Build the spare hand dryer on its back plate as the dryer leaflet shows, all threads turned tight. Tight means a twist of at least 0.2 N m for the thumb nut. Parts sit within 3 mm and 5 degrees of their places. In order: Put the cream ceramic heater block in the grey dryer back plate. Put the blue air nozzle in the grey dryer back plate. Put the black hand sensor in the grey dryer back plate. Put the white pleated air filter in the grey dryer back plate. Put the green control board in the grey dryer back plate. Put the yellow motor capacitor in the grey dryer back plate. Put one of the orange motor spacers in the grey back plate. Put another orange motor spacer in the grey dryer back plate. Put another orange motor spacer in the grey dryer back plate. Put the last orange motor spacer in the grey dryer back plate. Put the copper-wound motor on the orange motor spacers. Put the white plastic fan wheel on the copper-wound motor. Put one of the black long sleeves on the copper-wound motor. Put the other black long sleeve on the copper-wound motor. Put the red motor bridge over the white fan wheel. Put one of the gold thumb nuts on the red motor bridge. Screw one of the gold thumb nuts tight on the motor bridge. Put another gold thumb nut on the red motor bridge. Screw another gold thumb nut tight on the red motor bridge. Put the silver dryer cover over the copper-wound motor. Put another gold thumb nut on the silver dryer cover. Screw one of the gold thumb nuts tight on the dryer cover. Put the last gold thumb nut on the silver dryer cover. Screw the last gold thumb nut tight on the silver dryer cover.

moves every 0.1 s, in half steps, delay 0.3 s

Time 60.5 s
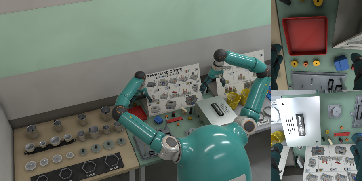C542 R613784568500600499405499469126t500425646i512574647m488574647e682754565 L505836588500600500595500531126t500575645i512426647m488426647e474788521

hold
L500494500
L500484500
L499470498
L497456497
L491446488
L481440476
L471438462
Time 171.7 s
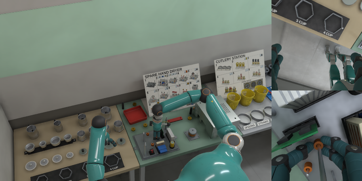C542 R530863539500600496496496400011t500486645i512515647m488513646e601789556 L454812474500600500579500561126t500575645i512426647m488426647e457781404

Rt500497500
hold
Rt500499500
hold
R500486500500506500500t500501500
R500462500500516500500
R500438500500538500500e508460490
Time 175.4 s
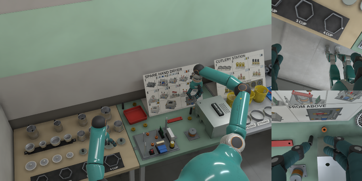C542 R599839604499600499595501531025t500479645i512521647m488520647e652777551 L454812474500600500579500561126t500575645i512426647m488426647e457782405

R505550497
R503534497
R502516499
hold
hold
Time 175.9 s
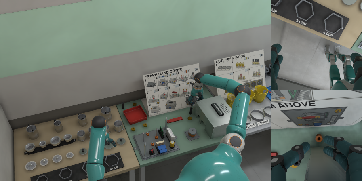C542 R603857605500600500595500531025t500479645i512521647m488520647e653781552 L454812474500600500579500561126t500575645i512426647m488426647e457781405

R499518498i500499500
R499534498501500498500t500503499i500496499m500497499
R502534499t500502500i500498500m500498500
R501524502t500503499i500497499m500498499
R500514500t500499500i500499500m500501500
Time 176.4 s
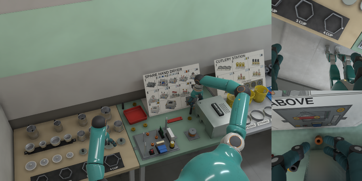C542 R603860604500600500595500531025t500479645i512521647m488520647e653782553 L454812474500600500579500561126t500575645i512426647m488426647e457781405

Rt500499501i500501500m500500501
Rt500499501i500501500m500500501
hold
Rt500504500i500496500m500496500
Rt500505500m500494500
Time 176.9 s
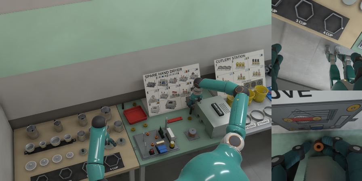C542 R603866604501600500595499531022t500480645i512519646m488519647e652784554 L454812474500600500579500561126t500575645i512426647m488426647e457781405

Rt500505500i500495500
Rt500505500i500495500m500494500
Rt500505500i500495500m500494500
Rt500501500i500495500m500497500
Rt500503499i500499500m500498499
Rt500506497i500497498m500495497
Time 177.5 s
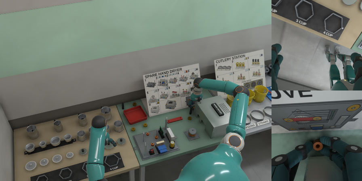C542 R603866604501600500595499531011t500485646i512514647m488513647e652784554 L454812474500600500579500561126t500575645i512426647m488426647e457781405

Rt500510496i500495497m500493497
Rt500510496i500494497m500493497
Ri500494498m500493497
Rm500492497
hold
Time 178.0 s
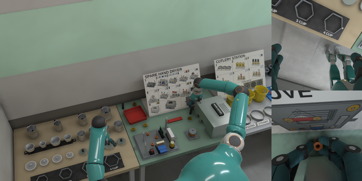C542 R603866604501600500595499531007t500487645i512511646m488511647e652784553 L454812474500600500579500561126t500575645i512426647m488426647e457781405

hold
R501472502
R500440506e502480491
R498412507e499472490
R491402505e492474494
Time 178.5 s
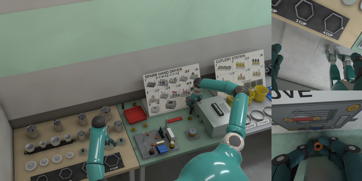C542 R603866604501600500595499531006t500488645i512511646m488511647e652784554 L454812474500600500579500561126t500575645i512426647m488426647e457781405

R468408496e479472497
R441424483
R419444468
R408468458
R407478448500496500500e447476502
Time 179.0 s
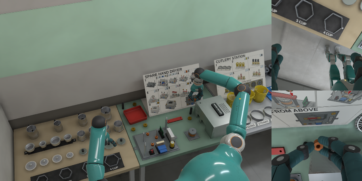C542 R600844605501600501595499530006t500488645i512510646m488511647e651777552 L454812474500600500579500561126t500575645i512426647m488426647e457781405

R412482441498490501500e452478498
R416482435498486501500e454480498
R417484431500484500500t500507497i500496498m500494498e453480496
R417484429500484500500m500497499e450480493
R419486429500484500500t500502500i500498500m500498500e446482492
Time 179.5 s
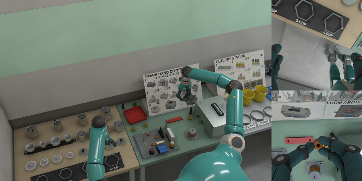C542 R576834594501600500594499534005t500488645i512511646m488510646e638771552 L454812474500600500579500561126t500575645i512426647m488426647e457781405

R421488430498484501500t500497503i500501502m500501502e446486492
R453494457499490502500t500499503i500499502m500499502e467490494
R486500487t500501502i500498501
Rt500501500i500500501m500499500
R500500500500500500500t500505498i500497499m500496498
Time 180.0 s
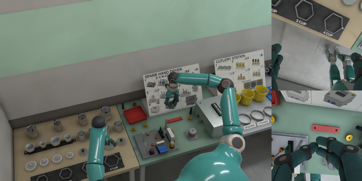C542 R553829574501600500588499548000t500494644i512507645m488505645e623766550 L454812474500600500579500561126t500575645i512426647m488426647e457781405

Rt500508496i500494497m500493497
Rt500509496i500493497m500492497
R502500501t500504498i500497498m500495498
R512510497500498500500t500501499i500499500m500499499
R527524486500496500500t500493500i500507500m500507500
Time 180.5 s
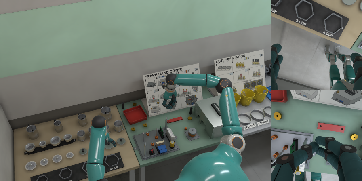C542 R551829572500600500587499549000t500495645i512505646m488504646e622765550 L454812474500600500579500561126t500575645i512426647m488426647e457781405

R543540476500494500500t500485501i500514501m500515501
R558550470500494500500t500484501i500515501m500516501
R566558468500492500500
R567562465500490500500
R565562466500490500500e562518498
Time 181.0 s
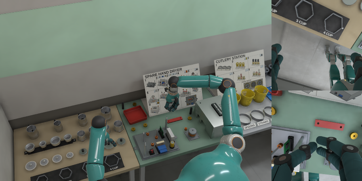C542 R557834569500600500586499552003t500489645i512510646m488509646e628766551 L453812474500600500579500561126t500575645i512426647m488426647e457781405

R563564466500492500500e557518495
R554558471498492501500
R542550478498494499500
R524532489500496500500
R509514495500498500500
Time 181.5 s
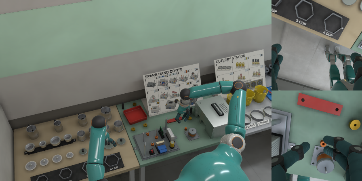C542 R575851560500600501581500559025t500478645i512520647m488520647e646772551 L454812474500600500579500561126t500575645i512426647m488426647e457781405

hold
hold
hold
hold
hold
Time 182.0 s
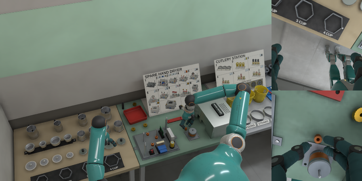C542 R581859556500600500579500561025t500478645i512520647m488520647e651775551 L454812474500600500579500561126t500575645i512426647m488426647e457781405

hold
R501500502
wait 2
R500504500i500499500m500498500
R500518500t500502499i500498499m500497499
R499532502t500505499i500495499m500495499
R499532502t500501500i500499500m500499500
R500526500t500503499i500497499m500497499
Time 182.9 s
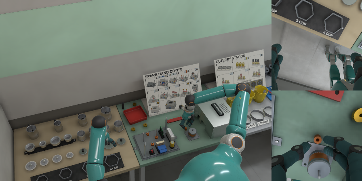C542 R581859557500600500579500561025t500478645i512520647m488520647e651775551 L454812474500600500579500561126t500575645i512426647m488426647e457781405

R499514498500502500500t500499501i500501501m500502501
hold
hold
Ri500501500
Rt500504500i500496500m500496500
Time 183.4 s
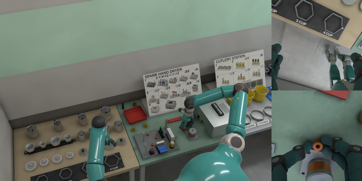C542 R581866557500600500579500561018t500482644i512517646m488517646e649777552 L454812474500600500579500561126t500575645i512426647m488426647e457781405

Rt500505500i500495500m500495500
Rt500505500i500495500m500494500
Rt500505500i500494500m500494500
Rt500505500i500495500m500494500
Rt500500499i500494500m500499500
Rt500504498i500497498m500497498
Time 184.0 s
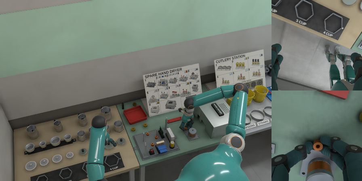C542 R581866557500600500580500561012t500485645i512514647m488514647e649777552 L454812474500600500579500561126t500575645i512426647m488426647e457781405

Rt500507496i500496497m500495497
Rt500511496i500495497m500493497
hold
Rt500509497i500494498
hold
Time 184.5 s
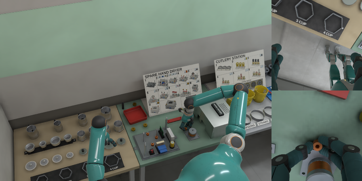C542 R581866557500600500580500561008t500486645i512511647m488511646e649777552 L454812474500600500579500561126t500575645i512426647m488426647e457781405

hold
R498474501500498500500
R493446498
R473430491500496500500e487470491
R452428482500494500500
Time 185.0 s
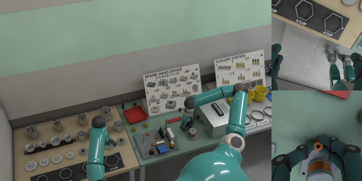C542 R581866557500600500580500561006t500487645i512511646m488511646e649777552 L454812474500600500579500561126t500575645i512426647m488426647e457781405

R433436474500494500500
R424448471499494498500
R415458467500494500500
R412466466498494501500e413472492
R412472466498494501500e412476488
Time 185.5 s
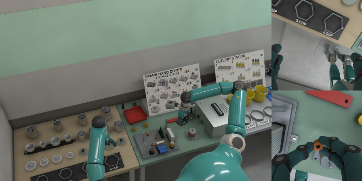C542 R571849553500600500577500564006t500488645i512511646m488511647e643770551 L454812474500600500579500561126t500575645i512426647m488426647e457781405

R410474466500494500500e413482486
R408476467501494502500e412486482
R410478466501494502500
R410478466500494500500
R410480466500494500500
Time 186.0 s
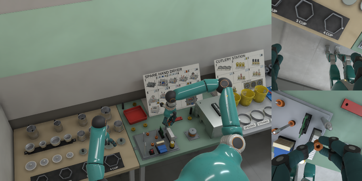C542 R547839544501600500573500568006t500488645i512511646m488511647e618763548 L454812474500600500579500561126t500575645i512426647m488426647e457781405

R410484464501494502500
R412486466501494502500e419506462
R426496472500494500500e432510464
R447504479e448514475
R473506491e474510488
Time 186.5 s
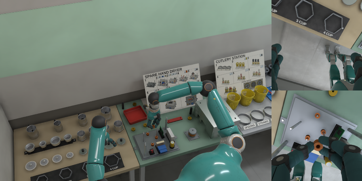C542 R521833535501600500569500572006t500488645i512511646m488511647e594763541 L454812474500600500579500561126t500575645i512426647m488426647e457781405

Re495502497
hold
hold
R500502500
R500506500
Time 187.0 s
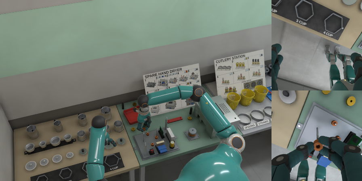C542 R509833531501600500567499574006t500488645i512511646m488511647e582765535 L454812474500600500579500561126t500575645i512426647m488426647e457781405

R498510501
R498510501501500498500
R498510501
R498512501
R500512500502500499500
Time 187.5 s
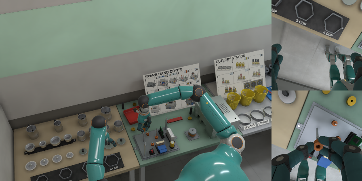C542 R509835531501600500567499574006t500488645i512511646m488511647e582766536 L454812474500600500579500561126t500575645i512426647m488426647e457781405

R500510500
R500510500
R500512500
R500512500
R500510500
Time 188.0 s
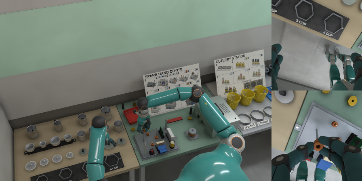C542 R509838531502600502567497574006t500488645i512511646m488511647e581767535 L454812474500600500579500561126t500575645i512426647m488426647e457781405

R500506500
hold
hold
R500522500499500498500
R500544500
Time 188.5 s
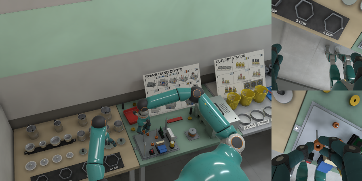C542 R509840531502600502567498574006t500488645i512511646m488511647e581768536 L454812474500600500579500561126t500575645i512426647m488426647e457781405

R499554502e488518503
R500554500
R500554500500500500500
R500552500
R500546500
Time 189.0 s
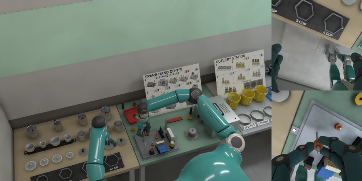C542 R509848531503600501567497574006t500488645i512511646m488511647e579771537 L454812474500600500579500561126t500575645i512426647m488426647e457781405

R500536500
R500524500
R500516500
R500508500
hold
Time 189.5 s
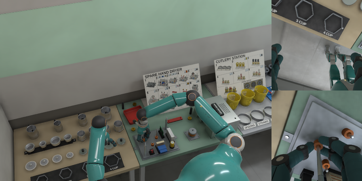C542 R509861531503600501567497574006t500488645i512511646m488511647e577777538 L454812474500600500579500561126t500575645i512426647m488426647e457781405

Rt500507497i500492497
hold
Rt500506498i500494498m500494498
Rt500502499i500498499m500498499
Rt500499500i500501500m500501500
Rt500498500i500502500m500502500
Rt500496500i500503500m500503500
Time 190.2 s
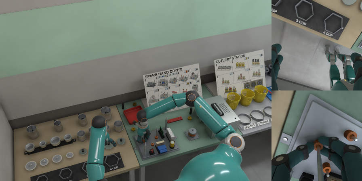C542 R509863531503600501567497574006t500488645i512511647m488511647e577778539 L454812474500600500579500561126t500575645i512426647m488426647e457781405

Rt500495500i500505500m500504500
Rt500486501i500514500m500514500
Rt500475500i500525499m500525499
Rt500468500i500529499m500529499
Rt500471499i500515500m500516500
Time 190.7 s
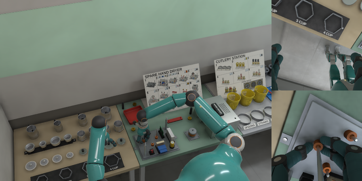C542 R509863531503600501567497574014t500484644i512515646m488515647e577778539 L454812474500600500579500561126t500575645i512426647m488426647e457781405

Rt500479498i500504500m500504500
Rt500496500
Rt500508501i500498500m500497500
Rt500515501i500495500m500495500
Rt500516501i500493500m500494500
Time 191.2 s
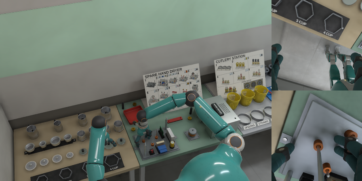C542 R509863531503600501567497574076t500447644i512540646m488541646e577779539 L453812474500600500579500561126t500575645i512426647m488426647e457781405

Rt500513500
hold
Rt500504500i500505500m500504500
R505496505t500504500
R505474505499496498500t500505500
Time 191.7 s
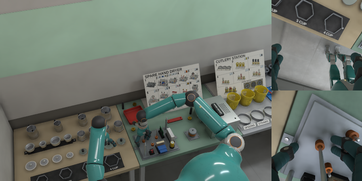C542 R508863531503600501567497574060t500457645i512533646m488535646e576778538 L453812474500600500579500561126t500575645i512426647m488426647e457781405

R507446502500490500500t500507500
R511422501500478500500t500501500e521458494
R524410504500470500500t500499500
R544414509500466500500
R566430513500466500500
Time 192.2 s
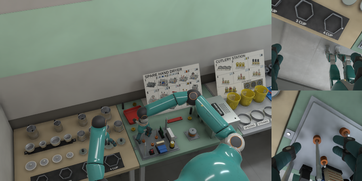C542 R510855531503600501563497578060t500462646i512538646m488538646e578776539 L454812474500600500579500561126t500575645i512426647m488426647e457781405

R581452516500466500500
R591472517500466500500e593478529
R598492517498466499500e595488529
R598504519498468499500
R596512520499468498500
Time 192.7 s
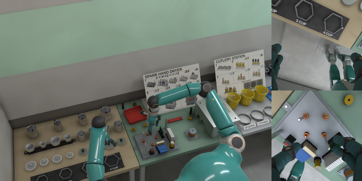C542 R526836534501600502535498594061t500460646i512539646m488539646e595765543 L454812474500600500579500561126t500575645i512426647m488426647e457781405

R598516519500466500500
R598518519500466500500
R598518519499468498500e599520507
R596518520499468498500e597522499
R596518518498466499500e600528494
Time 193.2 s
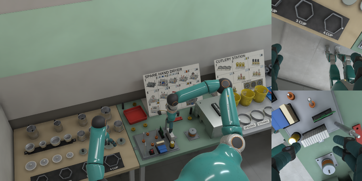C542 R553838539500600502503498600061t500460646i512539646m488539646e622766550 L453812474500600500579500561126t500575645i512426647m488426647e457781405

R598522519498466499500
R594524518499468498500
R576528515499472498500
R553528511499478498500
R526518505
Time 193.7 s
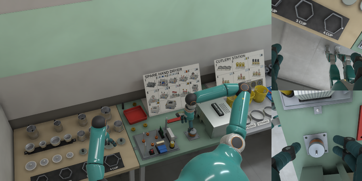C542 R580844544500600500472500596061t500460646i512539646m488539646e651774550 L454812474500600500579500561126t500575645i512426647m488426647e457782405

hold
R500500500
R500498500500500500500
hold
R500502500t500501500i500500501m500499500
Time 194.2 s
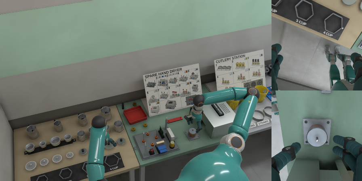C542 R590848545500600500459500591061t500460646i512539646m488539646e664780547 L454812474500600500579500561126t500575645i512426647m488426647e457782405

R498518501t500504499i500497500m500497500
R498534499498498501500t500501500i500500501m500499500
R498542499t500504500i500497500m500497500
R498540499500500500500t500499500i500499500m500499500
R500532500t500499500i500499500m500500501
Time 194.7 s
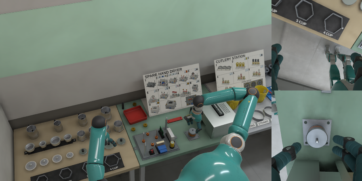C542 R590851545500600500459500591058t500462645i512538647m488537646e663780547 L454812474500600500579500561126t500575645i512426647m488426647e457782405

R500524500m500501500
R500514500
hold
hold
hold
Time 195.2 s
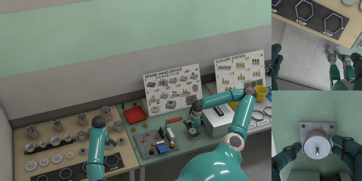C542 R590860545500600499459501591057t500462645i512537647m488537647e661782549 L454812474500600500579500561126t500575645i512426647m488426647e457782405

Rt500505500i500495500m500495500
hold
Rt500505500i500495500m500495500
Rt500505500i500495500m500495500
Rt500505500i500494500m500495500
Rt500499500i500498500m500499500
Rt500509498i500493498m500493498
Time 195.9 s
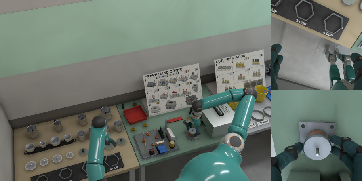C542 R590860545500600499459501591049t500466645i512532647m488533647e661782549 L454812474500600500579500561126t500575645i512426647m488426647e457782405

Rt500520494i500486496m500486496
Rt500528491i500480494m500480495
Rt500526491m500481495
R500498500t500526491i500479494m500480495
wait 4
R500496500
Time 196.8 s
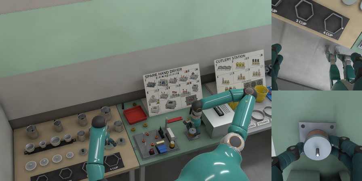C542 R590860545500600500459501591043t500470645i512529646m488530646e661782549 L454812474500600500579500561126t500575645i512426647m488426647e457782405

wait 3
R493470498500508500500e497486497
R482440496500516500500e491476496
R461426492500522500500e468468502
R439424487500526500500e442462509
R420432486500528500500e422456511
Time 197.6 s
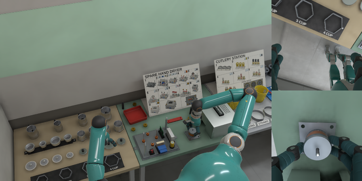C542 R590859545501600499460501591042t500470645i512529646m488530646e661781548 L454812474500600500579500561126t500575645i512426647m488426647e457781405

R409444485500530500500
R407456484500530500500
R405462484500528500500
R402468483500528500500
R400470483501530502500e403472487
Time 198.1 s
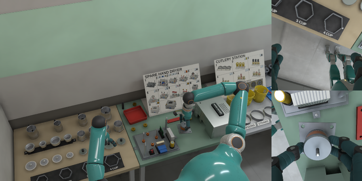C542 R574841543500600499482501598042t500470645i512529646m488530646e644771550 L454812474500600500579500561126t500575645i512426647m488426647e457781405

R400470483501530502500e406474480
R402470483501528502500e406480475
R402474483501528502500e405488471
R404478482500528500500e408494467
R418488487500524500500e421500469
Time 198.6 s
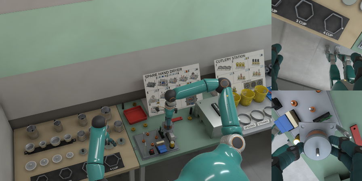C542 R544831538501600499514500599042t500470645i512529646m488530646e617763548 L454812474500600500579500561126t500575645i512426647m488426647e457781405

R440500491501518502500
R467502494501510502500
hold
hold
hold
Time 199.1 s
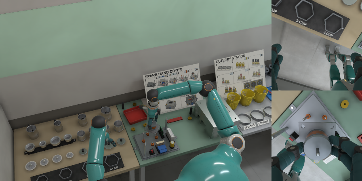C542 R521827535501600500536500593042t500470645i512529646m488530646e594762540 L453812474500600500579500561126t500575645i512426647m488426647e457781405

R500498500
R500502500502500499500
R502508499
R502510499502502499500
R501508502
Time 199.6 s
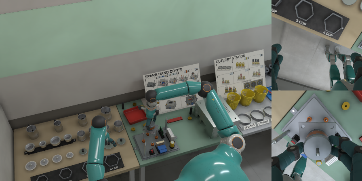C542 R519827534500600500538500593042t500470645i512529646m488530646e593762540 L454812474500600500579500561126t500575645i512426647m488426647e457781405

R500508500502500499500
R500510500
R500510500502500501500
R500508500
R500508500
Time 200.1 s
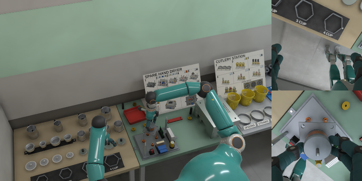C542 R520830535501600501538498592042t500470645i512529646m488530646e593763540 L454812474500600500579500561126t500575645i512426647m488426647e457781405

R500508500
R500508500
R500506500
hold
hold
